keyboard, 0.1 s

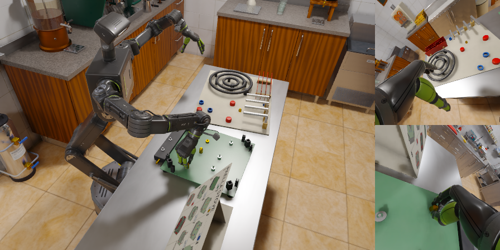R 26 1001 885, -1 100 0, -67 -1 -75, 7, tips 17 32 124, 26 60 127, 5 47 121, -10 43 56, -22 42 51. L 51 780 1568, 0 100 0, -100 0 3, 96, tips 15 12 123, 21 -106 124, 4 -106 125, -13 -107 122, -28 -104 102. Base. Camera 1948, 2 65 76, 100 -3 0

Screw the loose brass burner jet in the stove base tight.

R> d1 q12 z20 thumb 0 -6 1 index 0 11 -1 middle 0 13 1 ring 0 -1 2 little -1 -1 0
